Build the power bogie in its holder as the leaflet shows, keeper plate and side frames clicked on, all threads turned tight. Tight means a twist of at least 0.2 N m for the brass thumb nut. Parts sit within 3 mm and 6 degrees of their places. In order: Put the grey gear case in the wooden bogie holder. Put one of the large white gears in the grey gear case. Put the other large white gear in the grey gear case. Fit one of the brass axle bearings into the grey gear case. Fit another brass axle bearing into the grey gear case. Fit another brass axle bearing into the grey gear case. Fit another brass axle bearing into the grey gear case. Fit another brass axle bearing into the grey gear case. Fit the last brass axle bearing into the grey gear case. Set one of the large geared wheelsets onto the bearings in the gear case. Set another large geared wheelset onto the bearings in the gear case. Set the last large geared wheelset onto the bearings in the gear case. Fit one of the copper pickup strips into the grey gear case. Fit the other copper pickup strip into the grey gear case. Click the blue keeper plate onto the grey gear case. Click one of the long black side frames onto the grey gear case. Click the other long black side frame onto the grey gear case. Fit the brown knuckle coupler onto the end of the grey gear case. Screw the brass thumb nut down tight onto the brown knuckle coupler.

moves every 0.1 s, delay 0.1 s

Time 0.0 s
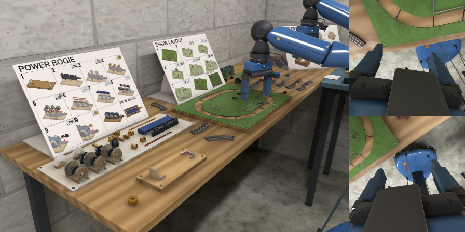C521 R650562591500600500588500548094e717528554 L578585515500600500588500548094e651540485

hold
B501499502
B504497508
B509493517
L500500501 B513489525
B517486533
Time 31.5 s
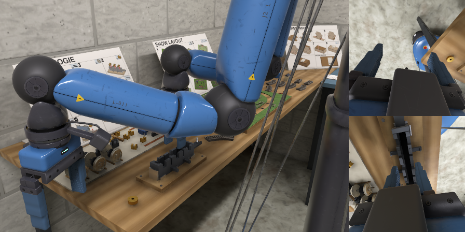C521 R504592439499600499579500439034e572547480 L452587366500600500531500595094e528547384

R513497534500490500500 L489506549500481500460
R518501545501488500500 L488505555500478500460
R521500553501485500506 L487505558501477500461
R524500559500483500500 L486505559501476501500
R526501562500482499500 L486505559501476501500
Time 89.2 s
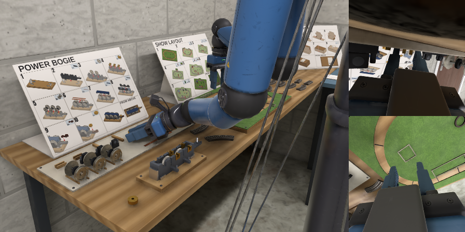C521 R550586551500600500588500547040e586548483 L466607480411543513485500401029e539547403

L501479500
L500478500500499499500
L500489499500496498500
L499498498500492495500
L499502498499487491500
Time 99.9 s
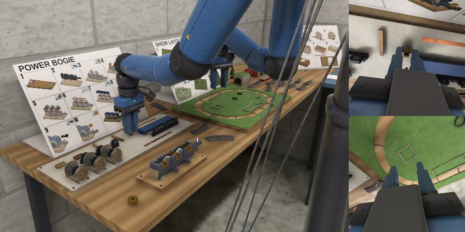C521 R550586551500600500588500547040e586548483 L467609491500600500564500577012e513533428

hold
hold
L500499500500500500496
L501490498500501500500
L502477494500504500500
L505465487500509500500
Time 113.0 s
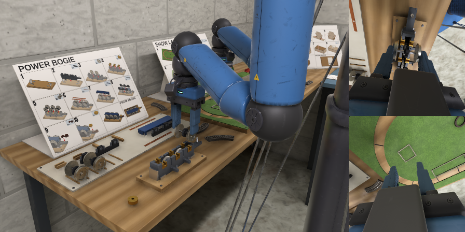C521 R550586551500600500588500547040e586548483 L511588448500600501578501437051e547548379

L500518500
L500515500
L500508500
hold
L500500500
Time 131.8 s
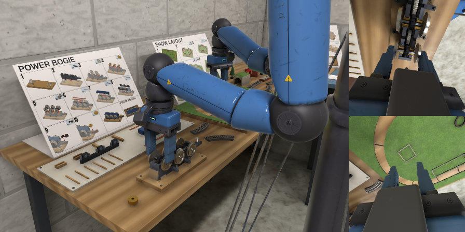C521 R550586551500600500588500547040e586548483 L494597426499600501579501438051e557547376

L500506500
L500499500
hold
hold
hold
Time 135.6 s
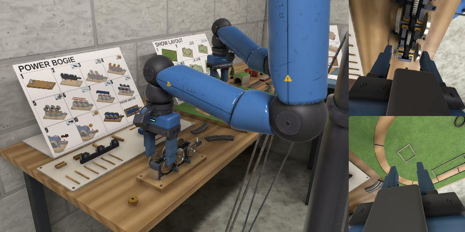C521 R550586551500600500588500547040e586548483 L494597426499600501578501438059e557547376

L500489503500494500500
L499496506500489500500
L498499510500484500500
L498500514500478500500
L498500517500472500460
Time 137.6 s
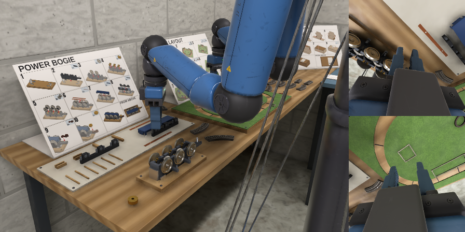C521 R550586551500600500588500547040e586548483 L490591465500600499495501600017e533547402

L497500522501464500500
L498500521500466500500
L498500518500468500500
L498506515501473500500
L499514512501479500500
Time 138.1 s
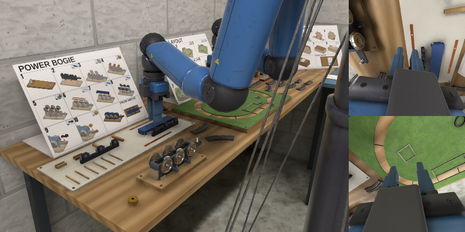C521 R550586551500600500588500547040e586548483 L489591476500600499440501580017e530545409

L499525508500486500500
L499533505500492500500
L500529502500496500500
L500520500
L500510500
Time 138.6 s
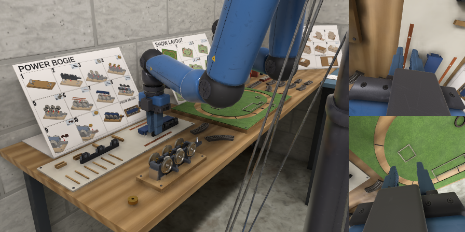C521 R550586551500600500588500547040e586548483 L488605480501600499422501562017e529544412

hold
hold
hold
hold
L500504500
L500508500501500501500
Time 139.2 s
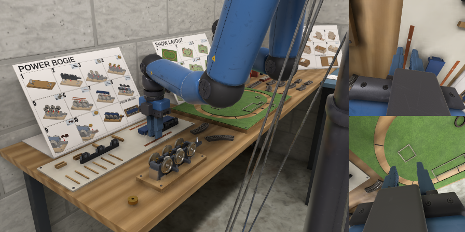C521 R550586551500600500588500547040e586548483 L488607480500600499422501563017e529544412

L500507500
L500506500
L500504501
L500503500
hold
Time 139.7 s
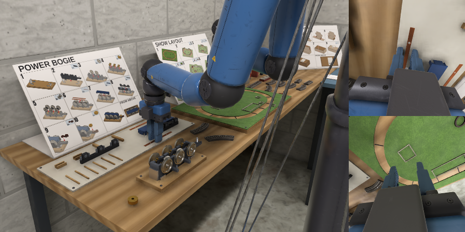C521 R550586551500600500588500547040e586548483 L488611480500600500422500563017e529544411

hold
L500500500500500500483
hold
hold
hold
hold
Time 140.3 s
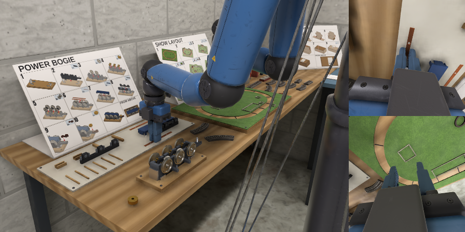C521 R550586551500600500588500547040e586548483 L488611480500600500422500562007e529544411

hold
hold
hold
L500500500500500500509
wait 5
L500500500503500497500
L500499500506500495500
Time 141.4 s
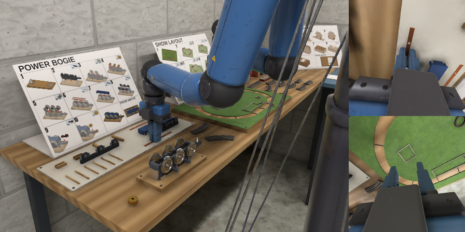C521 R550586551500600500588500547040e586548483 L488611480500600501422500563008e529544411

L499498499510500493500
L499498499511500492500
L500499499507500494500
hold
L500500501
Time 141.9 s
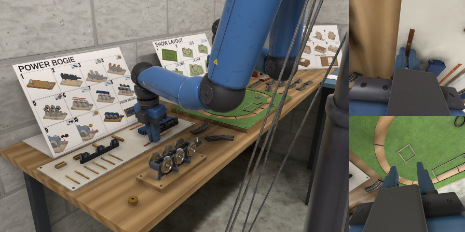C521 R550586551500600500588500547040e586548483 L488610480511598515422500563008e528545407

hold
hold
hold
L500499500501500500490
hold
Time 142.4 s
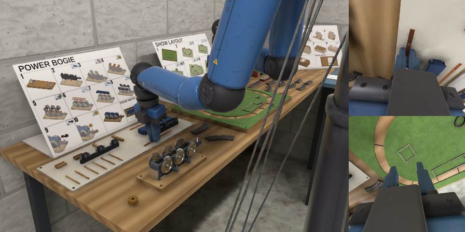C521 R550586551500600500588500547040e586548483 L488610480512598515422500563008e528545407

L500498499500500500500
L500494499
L496483499
L490474498
L481477496499500500500
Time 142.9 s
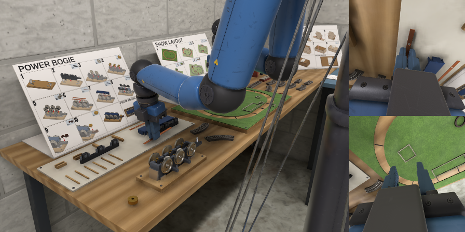C521 R550586551500600500588500547040e586548483 L486605480512598515422499563007e528545407

L472486494
L461494491498500501500
L453498490
L450500489498500501500
L451501489498500502500
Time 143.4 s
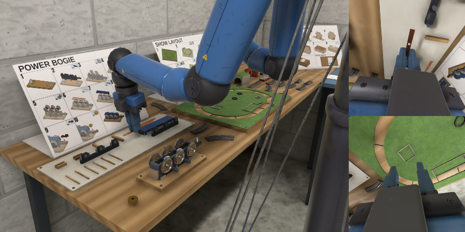C521 R550586551500600500588500547040e586548483 L467600475511599513422500563007e516540413

L458507491
L468515493
L479517495499499501500
L487515497
L495511499500500501500
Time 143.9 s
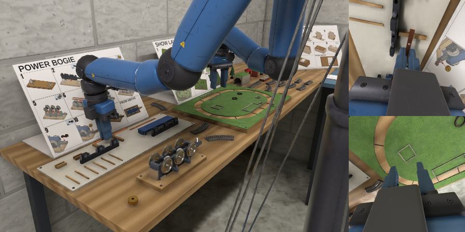C521 R550586551500600500588500547040e586548483 L448606472510599511422501562007e505534417

L499507500500500501510
L501504500500500501508
hold
hold
L500499500501500499500
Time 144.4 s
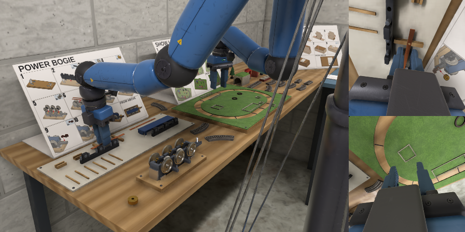C521 R550586551500600500588500547040e586548483 L448609471508599511422500562017e504534417

L500499499506500495500
L499498499512500491500
L499498499515500488500
L499497499516500488500
L499497499516500488500
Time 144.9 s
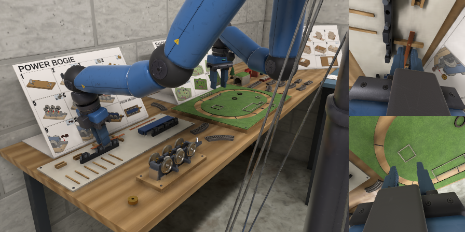C521 R550586551500600500588500547040e586548483 L447608471523593528422500562015e499532414

L499497499514500489503
L500498500508500494500
L500499500
hold
L501499500500500500500
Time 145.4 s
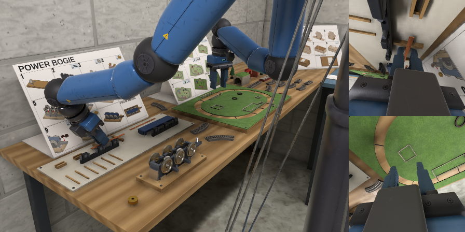C521 R550586551500600500588500547040e586548483 L447608471534584543422500562017e494530412

hold
hold
hold
L499500499
L499500499500500500482
hold
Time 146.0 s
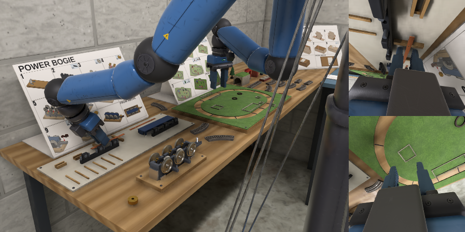C521 R550586551500600500588500547040e586548483 L447608471534584543422500562018e494530412

L500500500
hold
hold
hold
hold
hold
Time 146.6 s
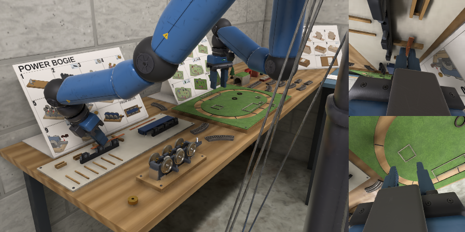C521 R550586551500600500588500547040e586548483 L447608471534584543422500562007e494529412

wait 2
L501497499
L504486497
L508474495
L515463490
L523459484
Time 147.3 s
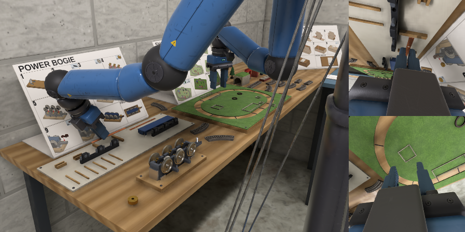C521 R550586551500600500588500547040e586548483 L450597468533584543422499562007e502536408

L532471478
L540488473
L546497469
L550500466
L551501465500501499500
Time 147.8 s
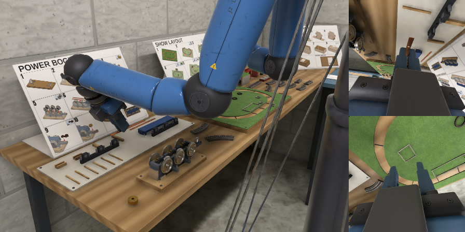C521 R550586551500600500588500547040e586548483 L472589453533584543421499562007e525546395

L551500465
L548500467
L544501469
L536501475
L528501481
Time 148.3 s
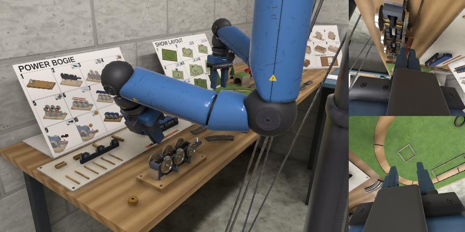C521 R550586551500600500588500547040e586548483 L494589437533584543422499562007e547548386

L519505487
L512510492
L506513496
L501514499
L500510500
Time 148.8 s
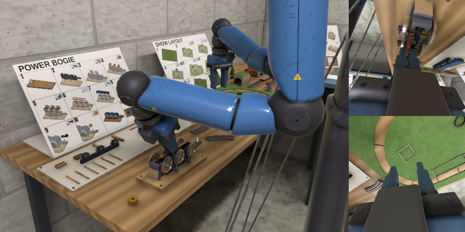C521 R550586551500600500588500547040e586548483 L502595432534584543422500563007e558547382

hold
hold
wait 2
L500502500
L500503500
L500504500
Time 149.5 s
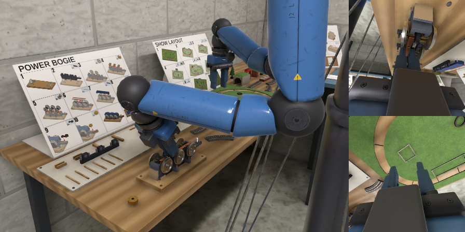C521 R550586551500600500588500547040e586548483 L502596432534584543422500563007e558547382

L500503500
hold
L500501500
hold
hold
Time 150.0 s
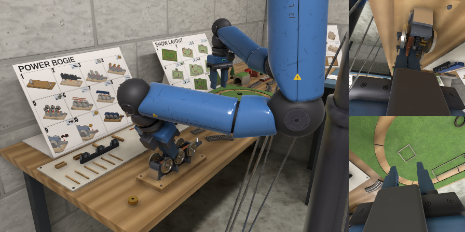C521 R550586551500600500588500547040e586548483 L502597432534584543422500563007e558547382

L500499500500500500510
L500499500500500500505
L500500500
hold
R498501499500501500500 L500494500
R495504497500502500500 L500481500
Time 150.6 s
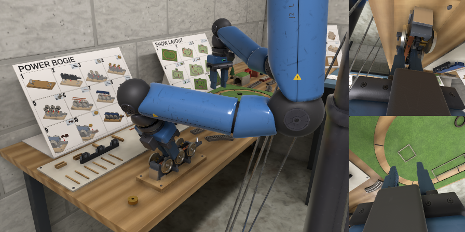C521 R550586551500600500589500547040e586548483 L502597432534584543422500563012e558547382

R489506494500505500477 L499477499499500501500
R480503491500509500500 L497485497497501502500
R471500487500513500500 L493495493494504504500
R462500483500517500500 L488500488491506507500
R454500479500521500500 L482501483488508511528
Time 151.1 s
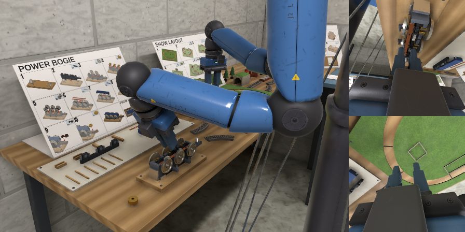C521 R541588547500600500594500534020e586548484 L500590430532587537424500565012e557547383

R449499476500523501500 L477502477486511513500
R447499475500524501500 L474502474487513513500
R446500475500525501500 L471501473490514512500
R445500475499525501500 L469500472492515510500
R445499474499525501500 L469499472495515508500
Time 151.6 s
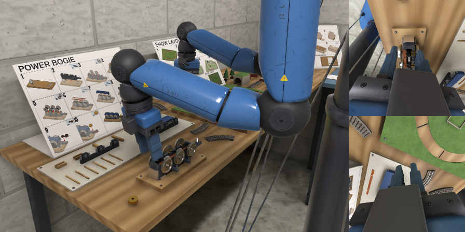C521 R513588535501600501600499491017e578548491 L487591418516598512439500579040e552548384

R446505475500524501500 L471498473497515506500
R450518477500522501500 L473496475497514505500
R457529480500519501500 L476494478497512505500
R465535484500516501500 L480494483497510505500
R475534489499512501500 L486494487497507505500
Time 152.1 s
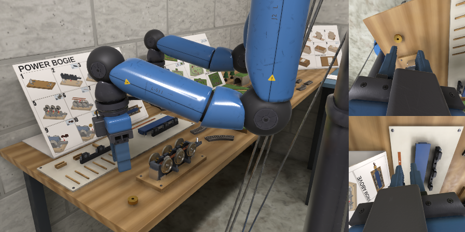C521 R485596522501600501587500451017e560545495 L472589404506600503462500593040e545548387

R484525493499508501500 L491493492498504504500
R492514496500504501500 L496494496499502502500
R497506499 L499497499500501501500
hold
hold
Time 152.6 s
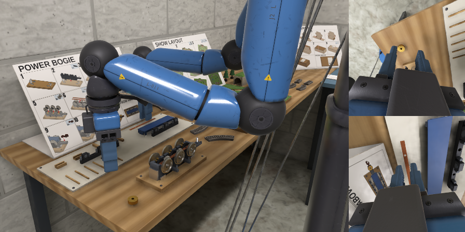C521 R477607518501600500580500440017e554543496 L467586400500600500470500595040e543548387

L500500500
R501502500
R501505501500501500500
R502507501
R501507500
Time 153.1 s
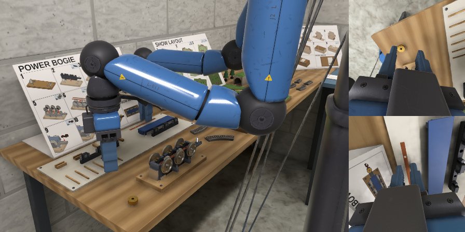C521 R478609518500600500579500439017e554543496 L467586400500600500470500595040e543548387

R501506500
R500504500
R500502500
R500501500
R500501500500500500483
hold
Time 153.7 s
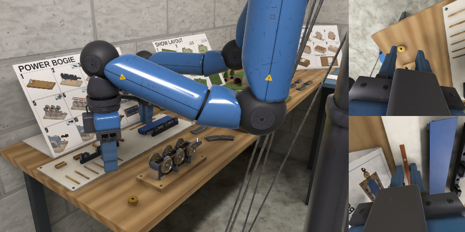C521 R478611518500600500579500439016e554543496 L467586400500600500470500595040e543548387

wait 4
R500501500500500500497
hold
hold
hold
R500501500500500500509
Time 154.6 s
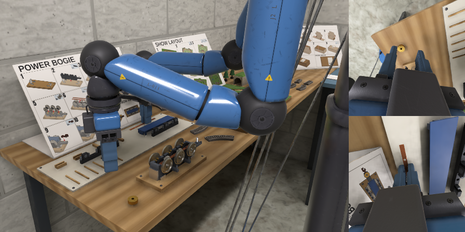C521 R478611518500600500579500439007e554543496 L467586400500600500470500595040e543548387

hold
hold
R501500500497500502500
R501499500493500505500
R501499500490500508500
R500498500489500508500
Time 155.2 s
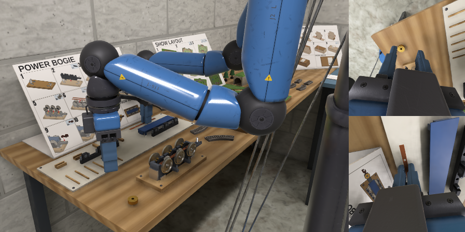C521 R478611518496600495579500439008e555543496 L467586400500600500470500595040e543548387

R500499500493500505500
hold
R500500500
hold
R500500500500500501490
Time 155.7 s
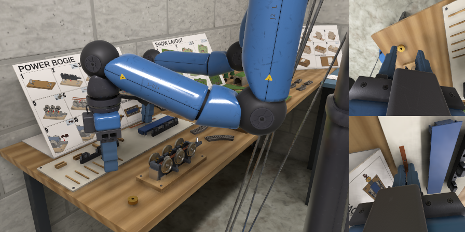C521 R478610518489598485579500439008e558544497 L467586400500600500470500595040e543548387

hold
R500499500
R500497500
R499494499
R498488496500500499500
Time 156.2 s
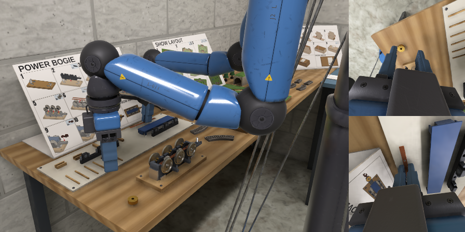C521 R478610518488598485579501439007e559544497 L467586400500600500470500595040e543548387

R496483493
R492488486
R487496479
R482500471501500499500
R478500464501501499500
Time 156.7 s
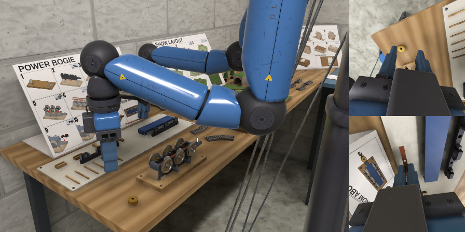C521 R474605512489598485579500439007e557544496 L467586400500600500470500595040e543548387

R474500458501501499500
R473500455
R474499457501500500500
R477499462501500500500
R481499469501500500500
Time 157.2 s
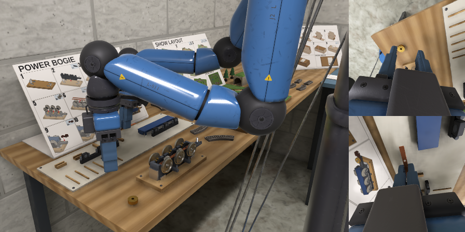C521 R460605490491599488579500438007e545539490 L467586400500600500470500595040e543548387

R486500476
R490505484500500500500
R494510490
R497509496
R500507499500500500510
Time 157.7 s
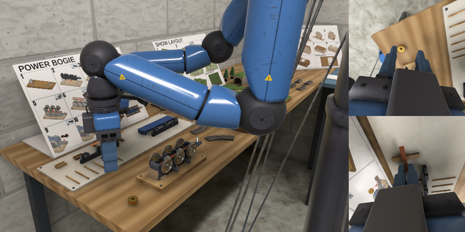C521 R452608478491599489579500438007e536534486 L467586400500600500470500595040e543548387

R500503500500500500508
hold
hold
R501500500499500501500
R501499500494500505500
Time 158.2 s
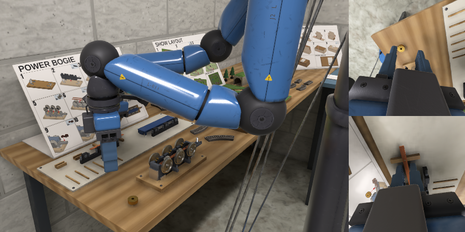C521 R452609478491599489579500438015e536535486 L467586400500600500470500595040e543548387

R501498501488500509500
R501498501485500511500
R501497501484500512503
R501498501485500512500
R500498501486500511500
